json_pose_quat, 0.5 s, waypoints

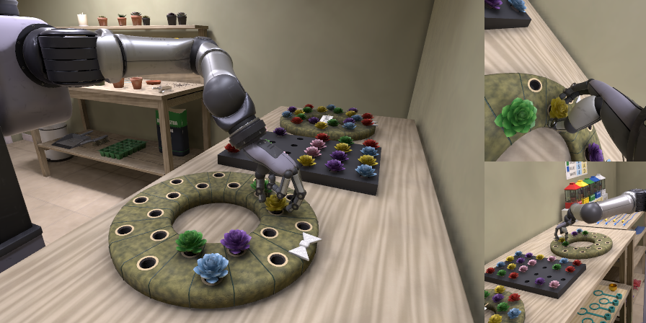R 96 -568 915, 0 -1 -100, -6 -100 1, 40, tips 12 11 105, 20 64 106, 5 64 106, -8 36 48. Base. Camera -339 -690 1177, 84 37 -39, 41 -91 1
{"arm": {"position": [0.096, -0.568, 0.915], "rotation": [0.003, 1.000, -0.028, 0.000], "gripper": 0.040, "thumb": [0.012, 0.011, 0.105], "index": [0.020, 0.064, 0.106], "middle": [0.005, 0.064, 0.106], "ring": [-0.008, 0.036, 0.048]}, "base": [0.000, 0.000, 0.000]}

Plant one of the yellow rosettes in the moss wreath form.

{"arm": {"position": [0.097, -0.568, 0.921], "rotation": [0.002, 1.000, -0.028, 0.000], "gripper": 0.060, "thumb": [0.012, 0.002, 0.105], "index": [0.020, 0.075, 0.106], "middle": [0.005, 0.076, 0.106], "ring": [-0.008, 0.035, 0.051]}}
